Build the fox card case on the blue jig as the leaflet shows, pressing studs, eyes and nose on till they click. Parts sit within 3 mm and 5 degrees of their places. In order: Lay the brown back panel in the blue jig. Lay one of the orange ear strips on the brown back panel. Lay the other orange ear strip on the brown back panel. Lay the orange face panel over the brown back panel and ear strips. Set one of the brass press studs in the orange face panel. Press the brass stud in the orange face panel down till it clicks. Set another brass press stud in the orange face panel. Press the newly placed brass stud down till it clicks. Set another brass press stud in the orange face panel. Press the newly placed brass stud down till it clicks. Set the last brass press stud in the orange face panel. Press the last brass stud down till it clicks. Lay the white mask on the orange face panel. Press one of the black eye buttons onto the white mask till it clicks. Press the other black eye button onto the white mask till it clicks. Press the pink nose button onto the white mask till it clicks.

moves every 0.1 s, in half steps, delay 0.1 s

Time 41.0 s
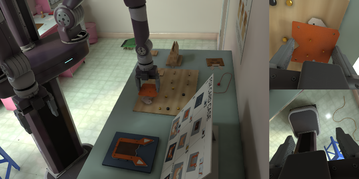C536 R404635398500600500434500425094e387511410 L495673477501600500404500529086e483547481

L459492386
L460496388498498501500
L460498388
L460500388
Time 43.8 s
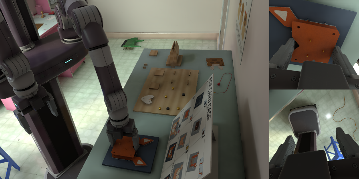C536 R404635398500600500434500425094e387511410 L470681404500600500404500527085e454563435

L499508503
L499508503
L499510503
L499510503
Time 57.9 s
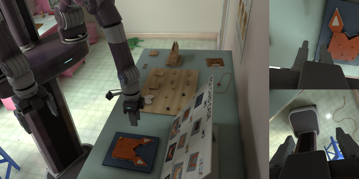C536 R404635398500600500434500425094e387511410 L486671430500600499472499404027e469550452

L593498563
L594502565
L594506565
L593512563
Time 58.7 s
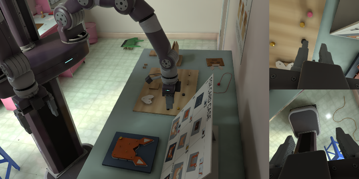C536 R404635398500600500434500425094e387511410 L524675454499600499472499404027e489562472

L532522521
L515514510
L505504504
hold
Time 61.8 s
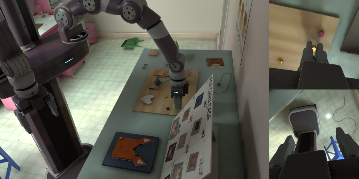C536 R404635398500600500434500425094e387511410 L528679455500600500472500404011e490566472

L428464439
L419472430
L413480427
L410484426
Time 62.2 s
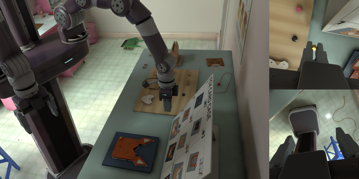C536 R404635398500600500434500425094e387511410 L512674442501600500472500404011e481557462

L412488425
L412492425
L410496426
L412498425
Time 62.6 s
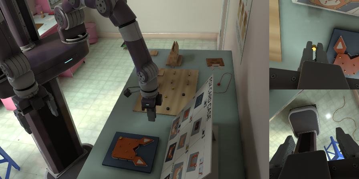C536 R404635398500600500434500425094e387511410 L494672426501600500472501404011e470554451

L409502424
L410504426
L410508426
L413512427
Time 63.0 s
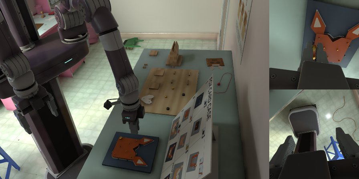C536 R404635398500600500434500425094e387511410 L476673411501600501472501404011e458555440

L421518434
L432520441
L447522456
L461520469
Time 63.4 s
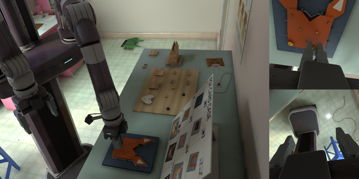C536 R404635398500600500434500425094e387511410 L462677399501600501472501404011e448561433

L477514483
L489508492
L495504498498500501500
L498500501
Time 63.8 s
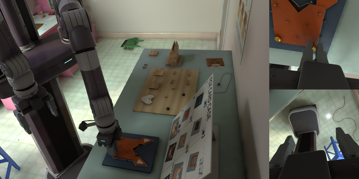C536 R404635398500600500434500425094e387511410 L459679396500600500472500404011e446564432

hold
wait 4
L500498504
hold
hold
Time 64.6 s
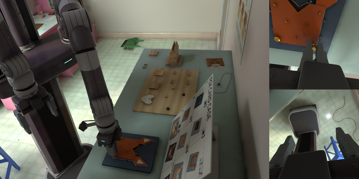C536 R404635398500600500434500425094e387511410 L459679396500600500472500404011e446563432

hold
L501502502
L501506502
L501508502
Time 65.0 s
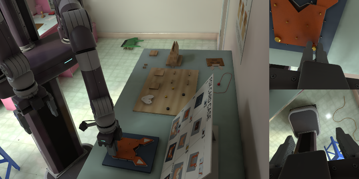C536 R404635398500600500434500425094e387511410 L459680396500600500472500404011e446564432

L501506502
L499508503
L499510503
L498508501
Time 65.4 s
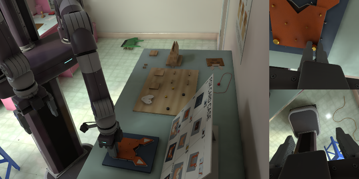C536 R404635398500600500434500425094e387511410 L459682396500600500472500404011e446566432

hold
L499498503
hold
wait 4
L498498501500498500510
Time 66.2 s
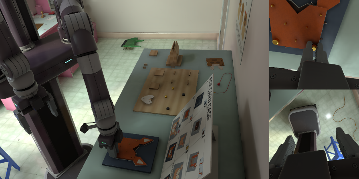C536 R404635398500600500434500425094e387511410 L459682396500600500472500404011e446566432

L498498501500498500508
hold
L501498502
L501496502
L501488502
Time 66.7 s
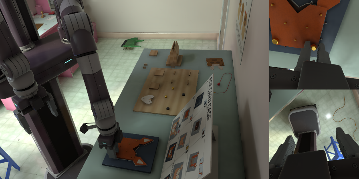C536 R404635398500600500434500425094e387511410 L459682396500600500473500404019e446566432

L499484503
L499488503
hold
hold
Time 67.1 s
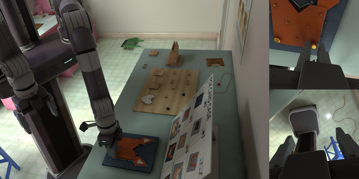C536 R404635398500600500434500425094e387511410 L459680397500600500473500404019e446564432

L500498500500500500481
hold
hold
L499498503
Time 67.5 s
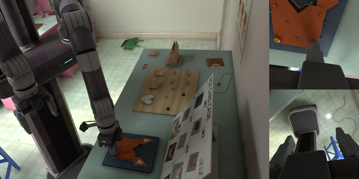C536 R404635398500600500434500425094e387511410 L459680396500600500473500404000e446564432

hold
L499504503
L499508503
L499512503
L499518503
L499518503
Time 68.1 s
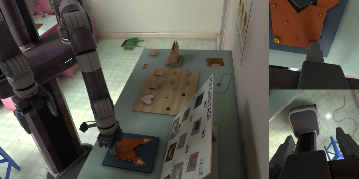C536 R404635398500600500434500425094e387511410 L459681396500600500473500404000e446565432

hold
hold
L500498504
L503480510
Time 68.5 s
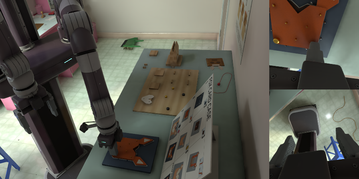C536 R404635398500600500434500425094e387511410 L459681396500600500473500404000e446565432

L519462531
L537454555500500500527
L552462579
L558474591
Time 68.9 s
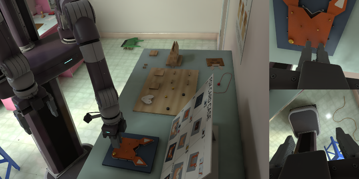C536 R404635398500600500434500425094e387511410 L466673406500600500473500404027e451555437

L563482595
L566488596
L567492598
L565494599
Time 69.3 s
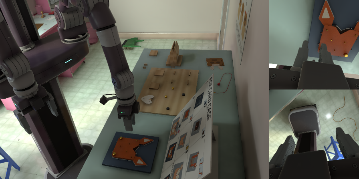C536 R404635398500600500434500425094e387511410 L479671425499600499473499404027e462550448

L567496598501500497500
L565498599
L564502597
L566504596
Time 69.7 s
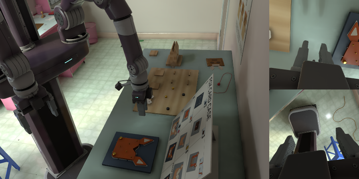C536 R404635398500600500434500425094e387511410 L493671445500600499473499404027e473548461

L566506596
L565508599
L565514599
L562518594
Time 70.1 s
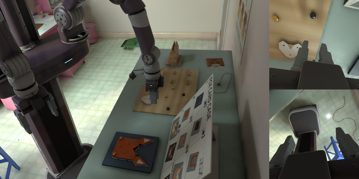C536 R404635398500600500434500425094e387511410 L507673465500600499473499404027e483551475

L556520583
L549522574
L534522554
L523518538
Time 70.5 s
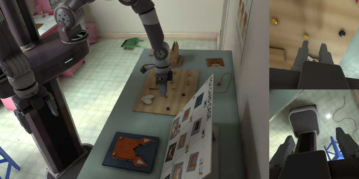C536 R404635398500600500434500425094e387511410 L517678479499600499473499404027e490557486

L511510521
hold
L498498501502500499500
hold
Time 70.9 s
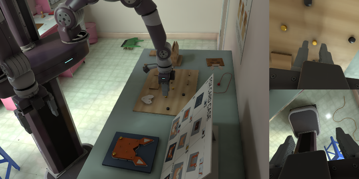C536 R404635398500600500434500425094e387511410 L518679482500600500473500404027e490558488

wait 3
L497498499
hold
hold
L497498499
hold
hold
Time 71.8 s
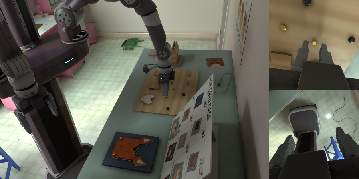C536 R404635398500600500434500425094e387511410 L518679482500600500473500404027e490558488

L499508498
L499518498
L497520499
L500518500
L498514501
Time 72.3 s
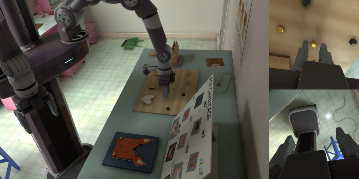C536 R404635398500600500434500425094e387511410 L518683481500600500473500404027e491562487

L498508501
hold
L497500499
L497500499500500500473
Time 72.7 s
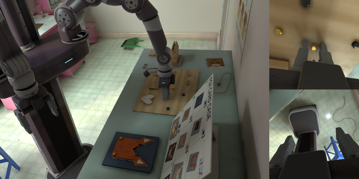C536 R404635398500600500434500425094e387511410 L519685481500600500473500404027e491563487

hold
L498498501
hold
hold
hold
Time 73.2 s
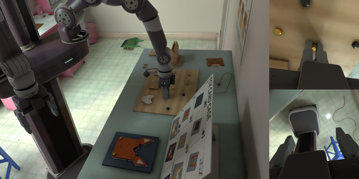C536 R404635398500600500434500425094e387511410 L518685481500600500473500404011e492564487

L496480497
L493462492
L481454469
L467454443
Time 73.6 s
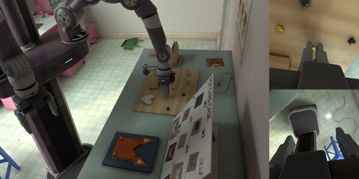C536 R404635398500600500434500425094e387511410 L517679479500600500473500404011e490558485

L457462421
L450470409
L446478404
L445484402
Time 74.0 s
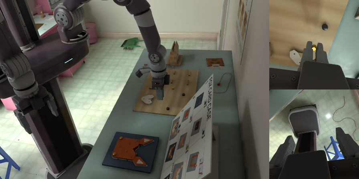C536 R404635398500600500434500425094e387511410 L508673461501600501473501404011e483551472

L445490402
L447494402
L446498400
L446502400
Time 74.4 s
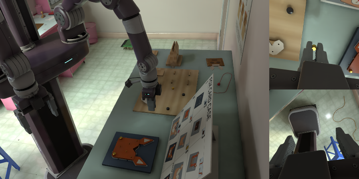C536 R404635398500600500434500425094e387511410 L497672441501600501473501404011e474551459

L446508400
L447512402
L451518413
L458520423
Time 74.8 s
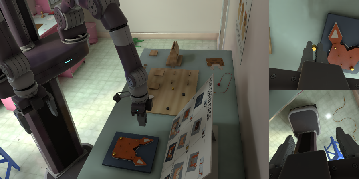C536 R404635398500600500434500425094e387511410 L486674421500600501473501404011e465556447

L469522442
L478522460
L488516477
L493508488
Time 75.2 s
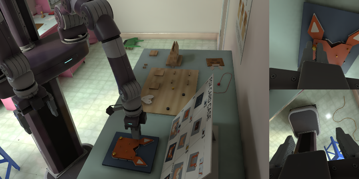C536 R404635398500600500434500425094e387511410 L481679412500600501473501404011e461561441

hold
L498500501498500501500
hold
hold
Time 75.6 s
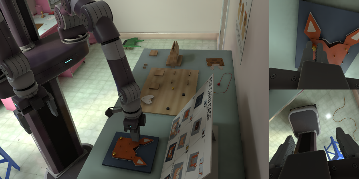C536 R404635398500600500434500425094e387511410 L481679411500600500473500404011e461562441

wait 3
L501498502
hold
L499498503
hold
hold
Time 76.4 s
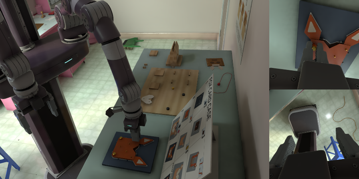C536 R404635398500600500434500425094e387511410 L481679411500600500473500404011e461562441

L498500501
L498506501
L498508501
L499508503
L499508503
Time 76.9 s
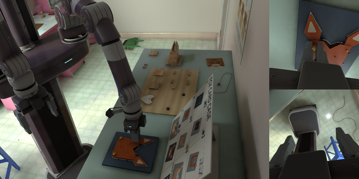C536 R404635398500600500434500425094e387511410 L481681411500600500473500404011e462563441

L499510503
L498508501
hold
L499498503
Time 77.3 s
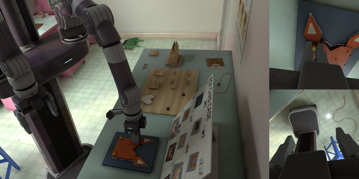C536 R404635398500600500434500425094e387511410 L481682411500600500473500404011e462565441

hold
hold
hold
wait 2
L498498501500500500510
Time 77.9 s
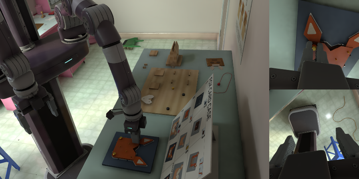C536 R404635398500600500434500425094e387511410 L481682412500600500473500404011e462565441

L498498501500500500508
hold
hold
hold
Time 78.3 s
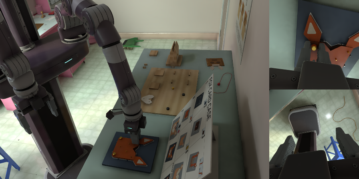C536 R404635398500600500434500425094e387511410 L481682411500600500473500404019e462565441

L499490503
L499484503
L500486500
L500492500
hold
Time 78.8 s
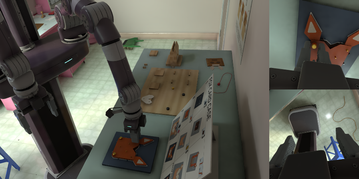C536 R404635398500600500434500425094e387511410 L481680411500600500473500404019e461563441

hold
L498498501499500498481
hold
L499498503
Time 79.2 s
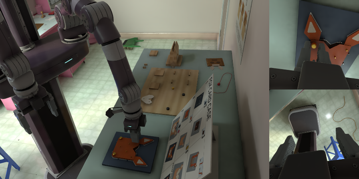C536 R404635398500600500434500425094e387511410 L481680411500600500473500404000e461562441

hold
L499500503
L498506501
L498510501
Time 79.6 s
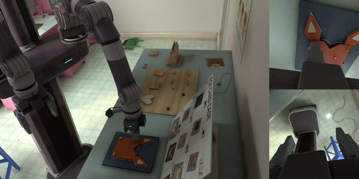C536 R404635398500600500434500425094e387511410 L481680412500600500473500404000e461563441

L500512500
L499518503
hold
L499516503
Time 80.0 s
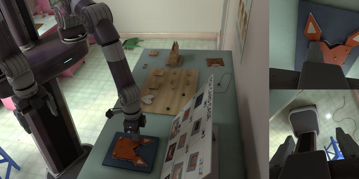C536 R404635398500600500434500425094e387511410 L481681411501600499473499404000e462564441

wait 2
L499498503
L502480508
L515464528
L528454555500500500527
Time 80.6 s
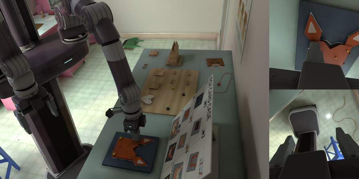C536 R405635397500600500434500425094e387511410 L482679412500600500473500404000e462560443

L538462579
L547472591
L552482597
L554486596
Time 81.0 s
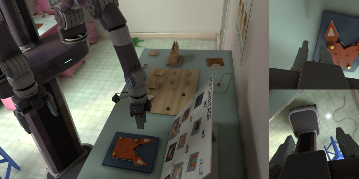C536 R404635398500600500434500425094e387511410 L490672428500600499473499404027e470552453

L552492597
L553494598
L553496601
L552498599
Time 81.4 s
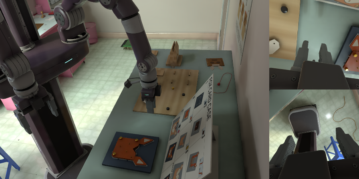C536 R404635398500600500434500425094e387511410 L502670448500600499473499404027e479550467

L552502597
L552504597
L553506598504500498500
L553508598
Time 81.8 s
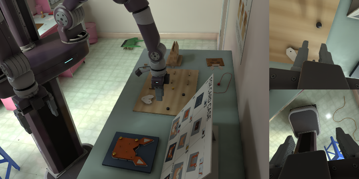C536 R404635398500600500434500425094e387511410 L513671468500600499473499404027e486551480

L552512597
L551516595
L545520587
L537522573
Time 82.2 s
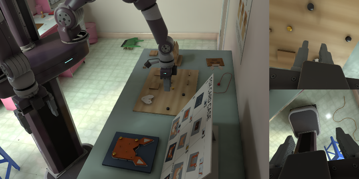C536 R404635398500600500434500425094e387511410 L523675487500600499473499404027e491557494

L528520555
L517518536
L509510520
hold
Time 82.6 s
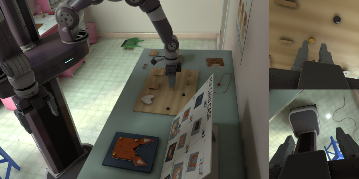C536 R404635398500600500434500425094e387511410 L529679497500600500473499404027e494562499

L500498500
hold
L498500501
L498508501
